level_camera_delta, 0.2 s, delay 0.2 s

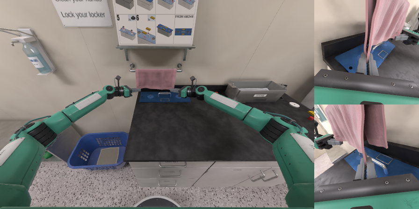R 112 435 654, -81 23 54, 58 17 80, 3. L -137 437 661, 82 24 52, 56 -18 -81, 4. Base. Head 0 41. Camera 538, 0 66 75, 100 0 0

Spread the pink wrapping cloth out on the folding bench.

R501487476479500509502 L498487473479500491502 B500500500
